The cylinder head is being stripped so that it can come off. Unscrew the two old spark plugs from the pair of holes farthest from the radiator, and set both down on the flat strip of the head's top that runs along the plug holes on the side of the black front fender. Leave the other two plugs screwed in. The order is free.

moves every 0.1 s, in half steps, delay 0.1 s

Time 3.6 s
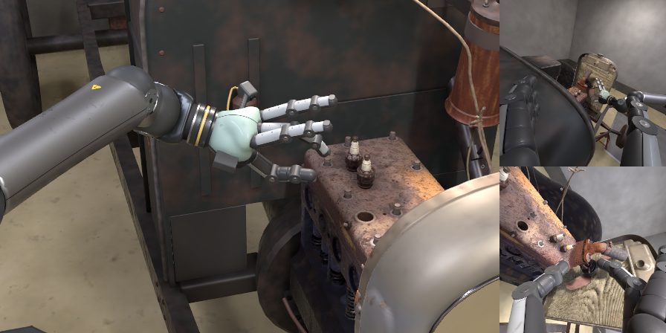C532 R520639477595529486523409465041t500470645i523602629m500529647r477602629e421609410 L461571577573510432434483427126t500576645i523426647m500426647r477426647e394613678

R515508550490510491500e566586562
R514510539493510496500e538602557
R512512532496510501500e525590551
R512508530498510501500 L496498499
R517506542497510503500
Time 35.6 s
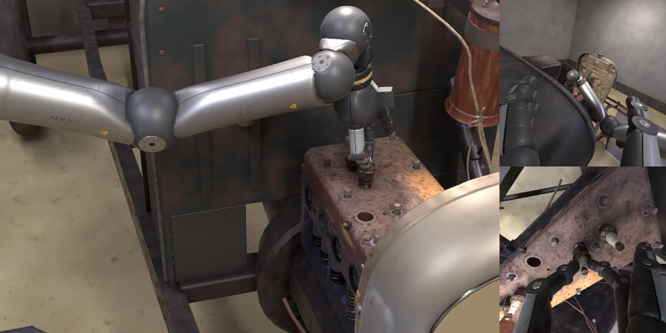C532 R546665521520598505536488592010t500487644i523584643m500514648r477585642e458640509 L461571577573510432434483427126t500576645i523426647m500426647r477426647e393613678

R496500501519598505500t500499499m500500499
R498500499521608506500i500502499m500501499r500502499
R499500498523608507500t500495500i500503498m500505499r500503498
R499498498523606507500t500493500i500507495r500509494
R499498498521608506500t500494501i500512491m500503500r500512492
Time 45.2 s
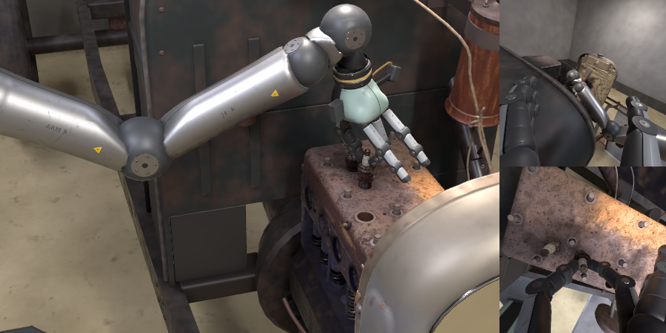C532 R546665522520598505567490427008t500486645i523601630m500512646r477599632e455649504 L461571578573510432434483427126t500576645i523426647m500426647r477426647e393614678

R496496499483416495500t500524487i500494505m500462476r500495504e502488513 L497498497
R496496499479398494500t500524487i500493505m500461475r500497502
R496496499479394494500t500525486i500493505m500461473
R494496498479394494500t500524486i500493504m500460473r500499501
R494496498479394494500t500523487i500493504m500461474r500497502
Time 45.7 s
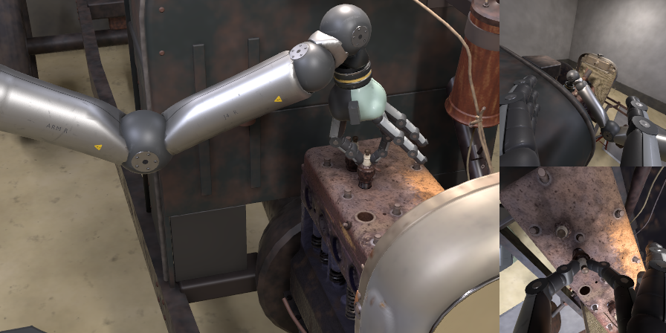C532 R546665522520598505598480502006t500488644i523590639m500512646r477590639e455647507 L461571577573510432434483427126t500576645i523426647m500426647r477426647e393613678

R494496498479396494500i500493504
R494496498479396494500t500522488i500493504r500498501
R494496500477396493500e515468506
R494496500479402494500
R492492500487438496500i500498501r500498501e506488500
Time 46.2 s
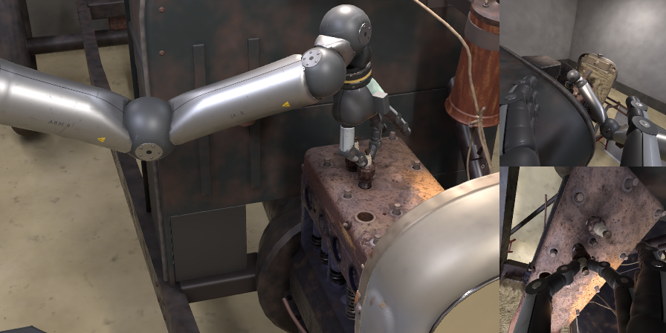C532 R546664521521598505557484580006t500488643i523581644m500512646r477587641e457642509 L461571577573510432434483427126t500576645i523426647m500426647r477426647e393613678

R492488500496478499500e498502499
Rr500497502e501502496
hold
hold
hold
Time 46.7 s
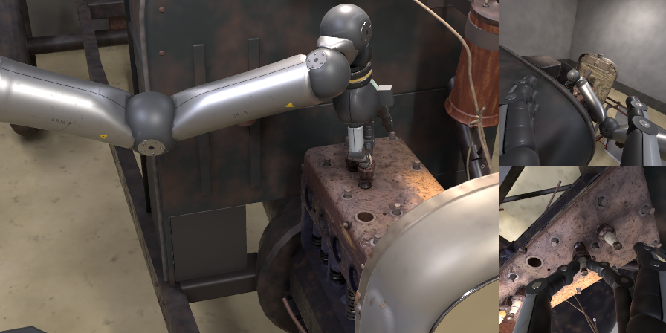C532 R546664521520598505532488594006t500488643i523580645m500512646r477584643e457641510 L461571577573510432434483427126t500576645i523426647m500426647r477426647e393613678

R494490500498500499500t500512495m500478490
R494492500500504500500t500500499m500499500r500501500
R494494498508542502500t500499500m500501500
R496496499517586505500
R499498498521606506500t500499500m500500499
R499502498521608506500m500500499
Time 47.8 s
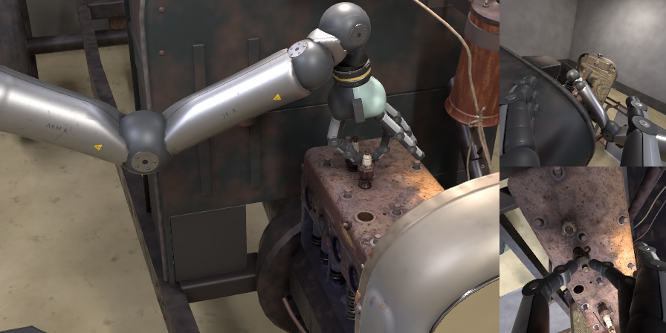C532 R545664522520598504595481477016t500483644i523580644m500517646r477585642e455648505 L461571577573510432434483427126t500576645i523426647m500426647r477426647e393613678

R500500500519598505500m500496500
R498500499512560501500t500504500i500507494m500496500
Rt500504500m500496500
R499498498500502500500t500509497i500498502m500485494r500498502
R499498498498494499500t500519490i500496503m500471483r500495504
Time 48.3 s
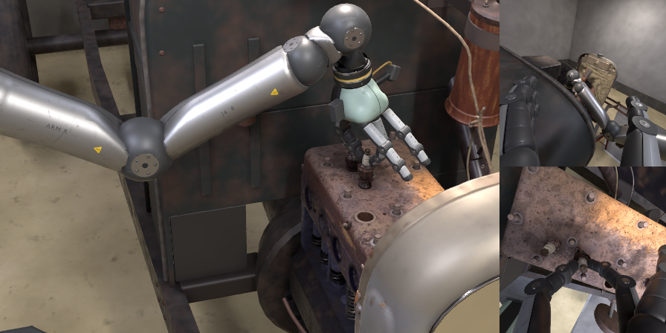C532 R546664522520598505568489427010t500485645i523602629m500513647r477602629e455649504 L461571577573510432434483427126t500576645i523426647m500426647r477426647e393613678

R498498499490456497500t500526485i500494505m500462474r500494505
R496498499483416495500t500524486i500494505m500465477r500494505
R496496499481398495500t500526486i500494505m500462475r500494505
R496496499479394494500i500493505m500461474r500493505
R496496499479396494500t500525486i500493504r500493505
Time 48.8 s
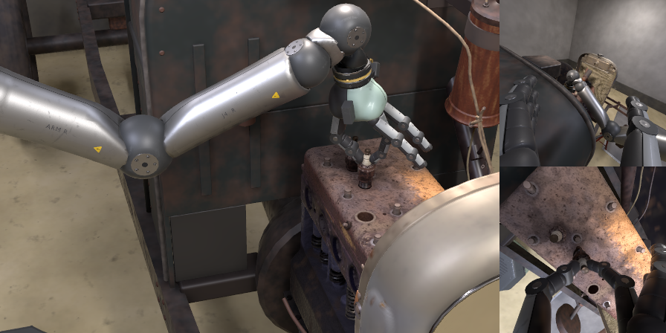C532 R546664522520598505596481481006t500488644i523594636m500512646r477594636e455648506 L461571577573510432434483427126t500576645i523426647m500426647r477426647e393613678

R496496499479394494500i500493504r500493504
R496496499479394494500i500493504r500493504e509476511
R497498497479394494500i500494504r500493504
R497498497479396494500i500494503r500493504
R497496497479402494500i500494503m500460473r500494503
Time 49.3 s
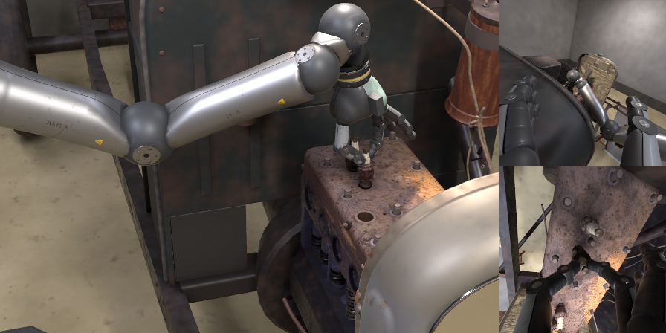C532 R545664522520598505565483574006t500488643i523584642m500512646r477584642e456644509 L461571578573510432434483427126t500576645i523426647m500426647r477426647e393613678

R499492498487438496500i500494503
R499490496496478499500
R497490495r500498501
hold
hold
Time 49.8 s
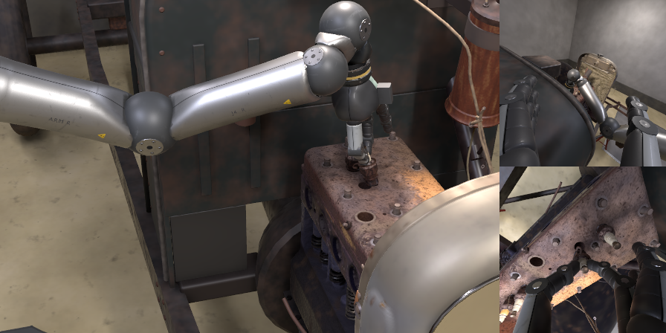C532 R545663521520598505533488594006t500488643i523578645m500512646r477579645e457641510 L461571577573510432434483427126t500576645i523426647m500426647r477426647e393613678

R498498499
hold
hold
R499490498t500522488m500463476
R499482498501502498500t500518492m500469482e501502496
R499480498504510495500t500515493m500473485
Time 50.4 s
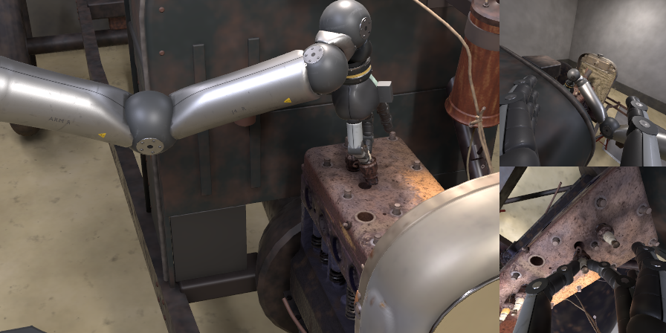C532 R545661521520598505533488593006t500488644i523577645m500512646r477578645e457641510 L461571577573510432434483427126t500576645i523426647m500426647r477426647e393613678

R501484498508520492500t500513494m500475487
R506486500511526497500t500512495m500478489
R511488499509530505500t500511495m500479490
R515490498509532507500t500511496m500481491
R515494498511532505500t500510496
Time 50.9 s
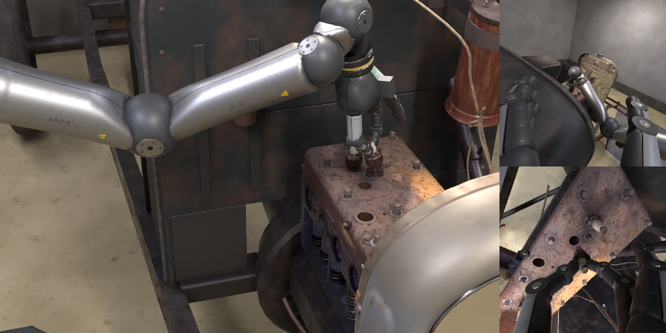C532 R547658522522597507553482583007t500487644i523577645m500512646r477578645e457642509 L461571577573510432434483427126t500576645i523426647m500426647r477426647e393613678

R515494498512532503500m500482492
R515496498510532501500t500510496m500483492
R515500498510532501500
R517500499511532499500
R515502498511532499500
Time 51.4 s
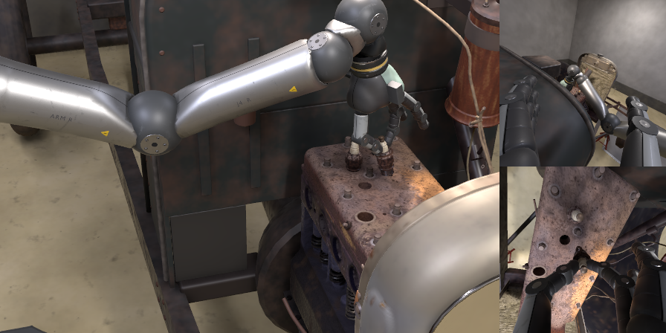C532 R553658522523597510577475558008t500486644i523577645m500512646r477578645e460639505 L461571577573510432434483427126t500576645i523426647m500426647r477426647e393613678

R515504500510532501500m500484492
R513506499510534501500t500509496
R511506499511532499500m500484493
R507508498509526498500
R502506499506518500500
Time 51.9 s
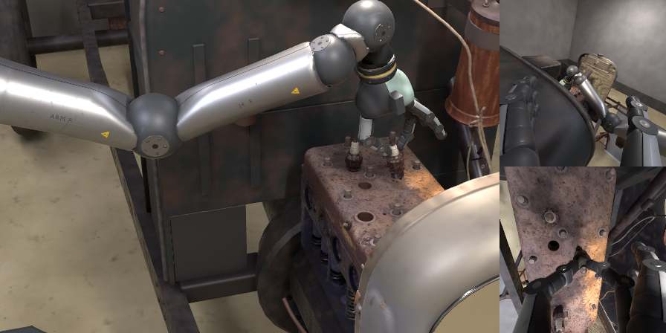C532 R557660522526596512590471533008t500486644i523577645m500512646r477578645e460639504 L461571577573510432434483427126t500576645i523426647m500426647r477426647e393613678

R499504498
R496500499502502501500
hold
hold
R499502498t500509497m500486494
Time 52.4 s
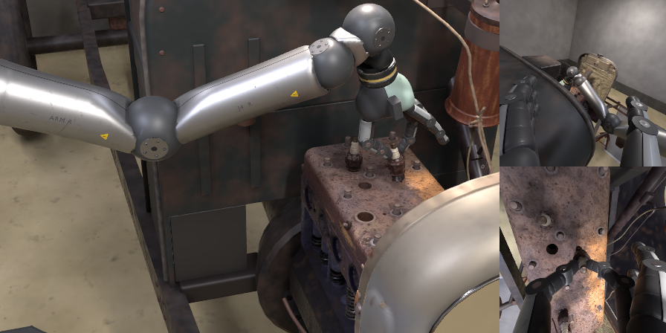C532 R557661522526596513592471527008t500486644i523577645m500512646r477578645e459640504 L461571577573510432434483427126t500576645i523426647m500426647r477426647e393613678

R499506498t500508497m500487494
R496508499t500507497m500488495
R499504498m500489495
R502502486504498501500t500506498m500489496
R507504475508498502500m500490496
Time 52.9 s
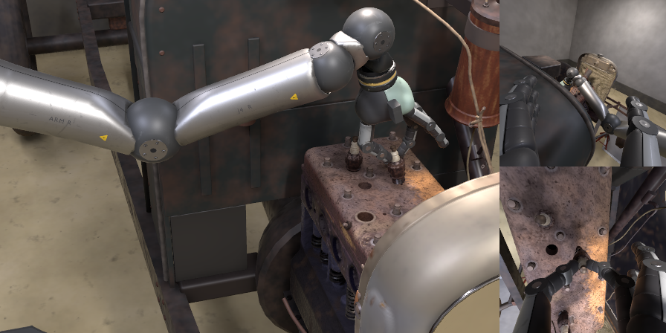C532 R557663521526596513592471527008t500486645i523577645m500512646r477578645e459641503 L461571577573510432434483427126t500576645i523426647m500426647r477426647e393613678

R510508472510498503500
R510510472512496503500
R510514474512496503500
R511516476510496503500m500491496
R510518478510498503500
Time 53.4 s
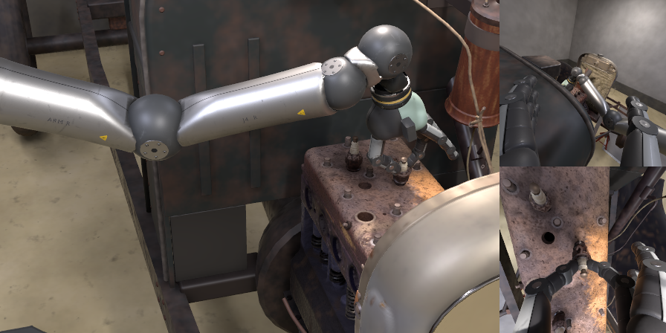C532 R560664514523594523592471527009t500486645i523577645m500512646r477578645e461638500 L461571577573510432434483427126t500576645i523426647m500426647r477426647e393613678

R509520482510498503500
R509516484510496503500
R508516486510496503500
R508520488510496503500
R509520490510498503500
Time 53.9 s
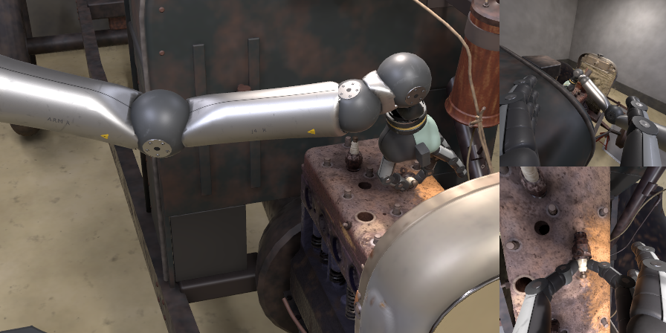C532 R564671510519592534592471527009t500486645i523577645m500512646r477578645e464632493 L461571577573510432434483427126t500576645i523426647m500426647r477426647e393613678

R508518494510498501500
R505510497510498501500
R501504498
R498498499502500501500
hold
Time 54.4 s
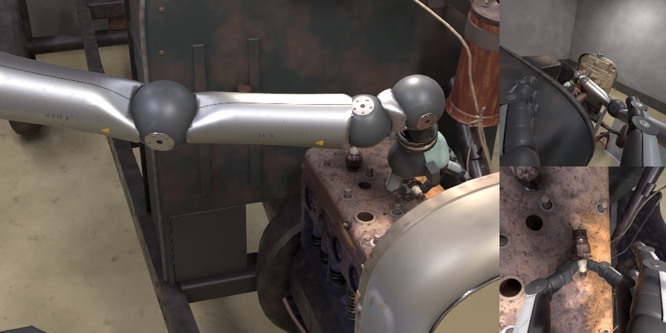C532 R566674509517590540592471527009t500486645i523577645m500512646r477578645e466627489 L461571577573510432434483427126t500576645i523426647m500426647r477426647e393613678

hold
hold
hold
R494498500
R493498502
hold
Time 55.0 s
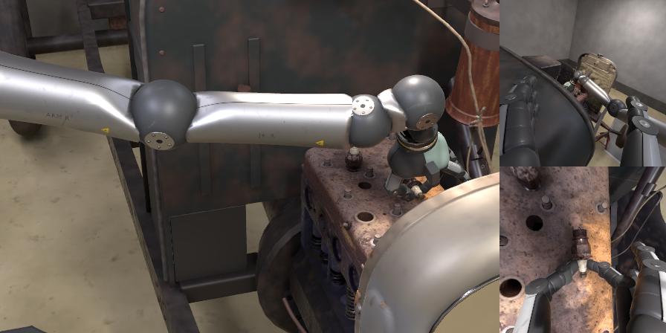C532 R565674509517590540592471526009t500486645i523577645m500512646r477578645e466626489 L461571577573510432434483427126t500576645i523426647m500426647r477426647e393613678

hold
hold
R494496500t500503499m500496499
R494494500t500499500m500499500
R496492499m500501500
R496486499t500501500m500499500
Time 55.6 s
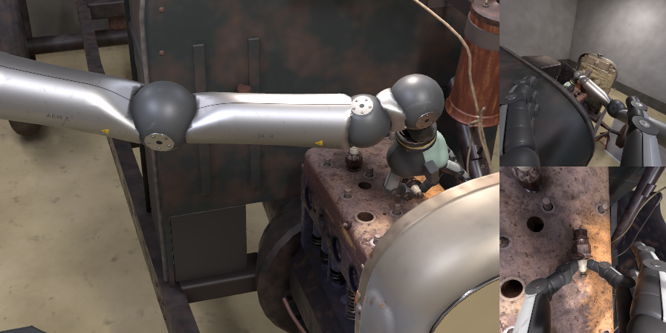C532 R565673509517590540592471526011t500485645i523577645m500513646r477578645e466627490 L461571577573510432434483427126t500576645i523426647m500426647r477426647e393613678

R491468502499502496500t500501500m500500499
R483446510496506493500t500500499
R466434526494508490500t500496499m500504499
R449430542493510490500t500492500i500511494m500508501r500511494
R435444554493512490500t500489500i500516491m500512501r500514492
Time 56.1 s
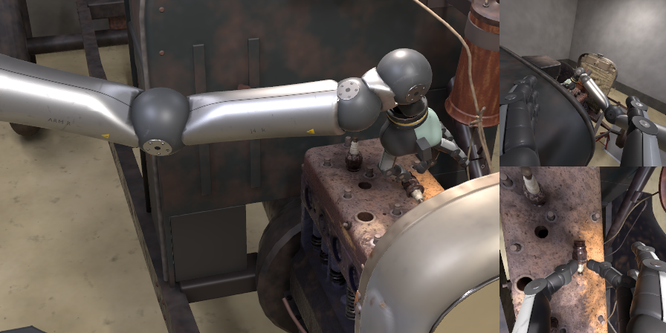C532 R561661513524590536591466523014t500483644i523578645m500515645r477578645e461638502 L461571577573510432434483427126t500576645i523426647m500426647r477426647e393613678

R428460565493512488500t500488500i500519489m500512501r500514492
R425480568493512488500t500491500i500515490r500513491
R427488569493512490500i500510493m500505500r500512491e447554549
R440496558494508492500e457538534
R457500542495506495500i500503498
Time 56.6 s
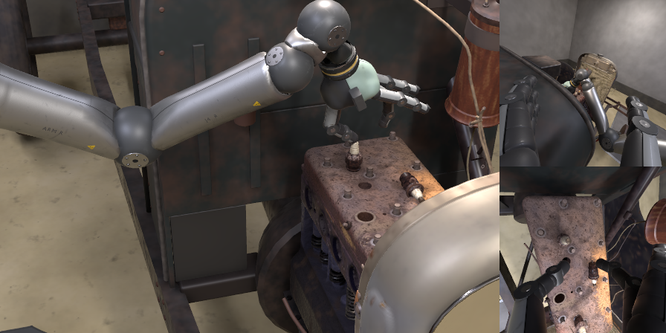C532 R542654530538589526589457515040t500470645i523600631m500528647r477599632e446654518 L461571577573510432434483427126t500576645i523426647m500426647r477426647e393613678

R477502523i500503497r500502498
Ri500502498
R498498499r500501499
hold
hold
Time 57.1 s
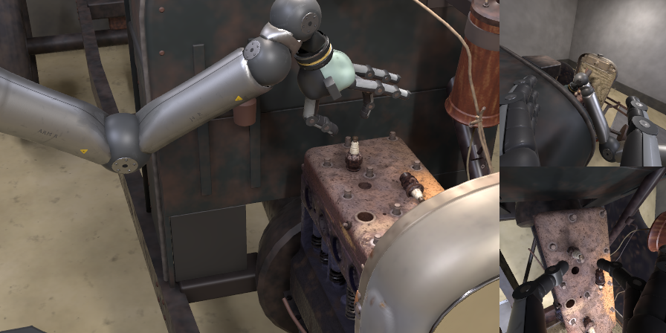C532 R539654534540588523589456514041t500470645i523602629m500529647r477602630e444656519 L461571577573510432434483427126t500576645i523426647m500426647r477426647e393613678

hold
R501500496
hold
hold
hold
R504506499493502504500
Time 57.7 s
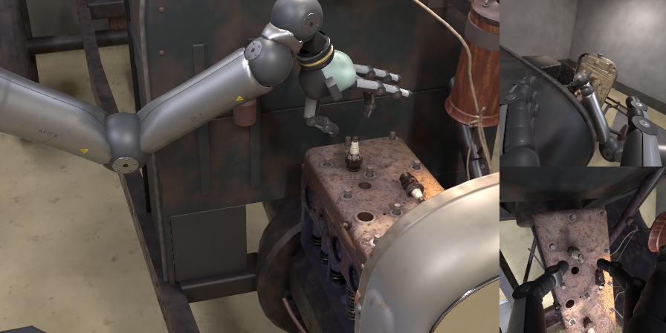C532 R539654534540589524589456514041t500470645i523602629m500529647r477603629e445655519 L461571577573510432434483427126t500576645i523426647m500426647r477426647e393613678

R508518502486502513500
R512526503481502517500
R514530502480502519500
R508544500485502517500
R502554499492500514500
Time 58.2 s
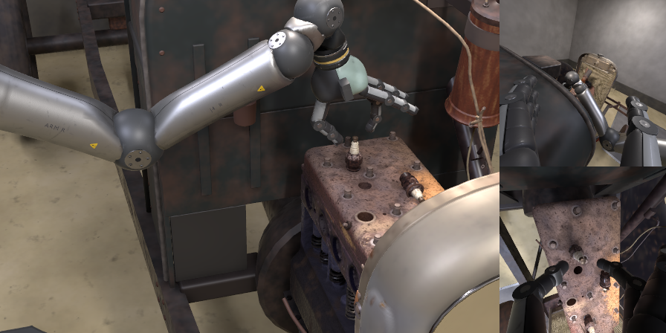C532 R542663535527596508594472518041t500470645i523602629m500529647r477603629e451650513 L461571578573510432434483427126t500576645i523426647m500426647r477426647e393613678

R499552498495500509500
R498538499498500506500t500502500m500498500
R498528499t500503499m500495499
R498518499t500512497i500496503m500483495r500496504
R499508498500500500500t500501500i500501500m500499500r500500501
